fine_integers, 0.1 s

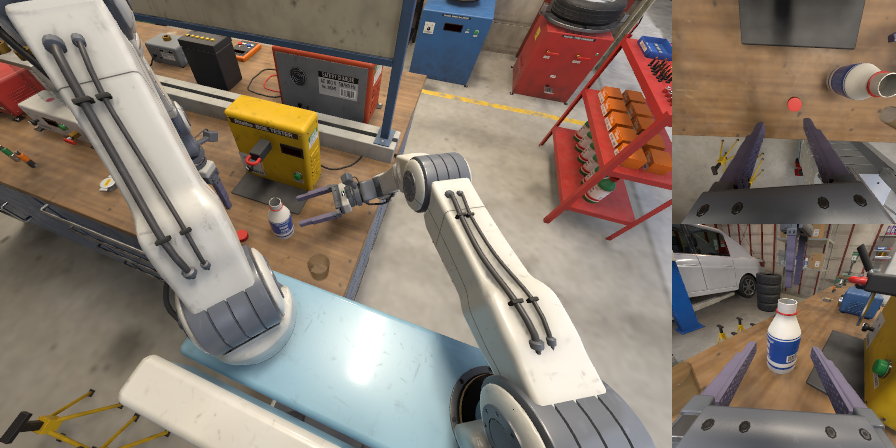R 616 280 97, -49 83 -26, 86 50 0, 80. L 517 478 159, 0 0 -100, 13 -99 0, 56. Camera 226 26 707, 52 20 -83, 36 -93 0
61565,28040,9673,-9434,-16422,-7242,7994,51740,47800,15931,31337,2096,56,5611

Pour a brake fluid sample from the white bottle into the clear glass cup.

61550,28010,9667,-9440,-16425,-7261,8000,51775,47978,16430,31331,2096,32,5611
